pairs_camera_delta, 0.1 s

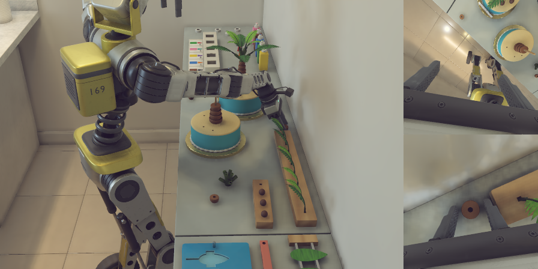R 313 -33 1871, 47 79 39, -20 52 -83, 49. L -111 -452 1765, 1 84 54, 48 47 -74, 110. Base. Camera 1001, -1 -84 -54

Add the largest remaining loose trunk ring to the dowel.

R: position x=+1 y=+0 z=+0 rotation rx=+0.5 ry=+0.0 rz=+0.0 grip=-18 | base forward=+0 left=+0 turn_left=+0.0
